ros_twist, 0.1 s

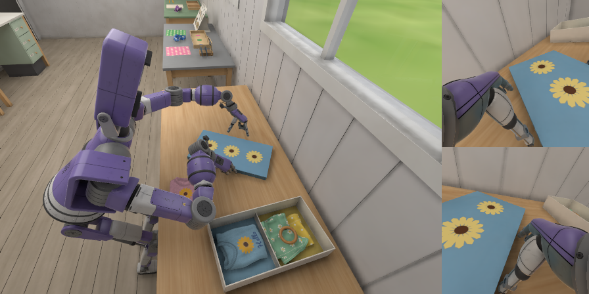R 518 34 17, 17 25 -95, 87 -50 2, 72, tips 15 -12 123, 15 106 123, 6 44 74, -10 40 66. L 651 270 48, -13 -28 -95, -87 50 -2, 72, tips 18 12 123, 15 -106 124, 6 -44 75, -10 -41 66. Base. Camera 331 -621 841, 17 69 -70, 98 -20 4

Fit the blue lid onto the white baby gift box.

right_twist: {linear: {x: 0.000, y: 0.000, z: 0.000}, angular: {x: 0.00, y: 0.00, z: 0.00}}
right_gripper: {position: 0.071}
right_thumb: {thumb_x: 0.000, thumb_y: 0.000, thumb_z: 0.000}
right_index: {index_x: 0.000, index_y: 0.000, index_z: 0.000}
right_middle: {middle_x: 0.000, middle_y: 0.000, middle_z: 0.000}
right_ring: {ring_x: 0.000, ring_y: 0.000, ring_z: 0.000}
left_twist: {linear: {x: 0.000, y: 0.000, z: 0.000}, angular: {x: 0.00, y: 0.00, z: 0.00}}
left_gripper: {position: 0.072}
left_thumb: {thumb_x: 0.000, thumb_y: 0.000, thumb_z: 0.000}
left_index: {index_x: 0.000, index_y: 0.000, index_z: 0.000}
left_middle: {middle_x: 0.000, middle_y: 0.000, middle_z: 0.000}
left_ring: {ring_x: 0.000, ring_y: 0.000, ring_z: 0.000}
cmd_vel: {linear: {x: 0.000, y: 0.000}, angular: {z: 0.00}}
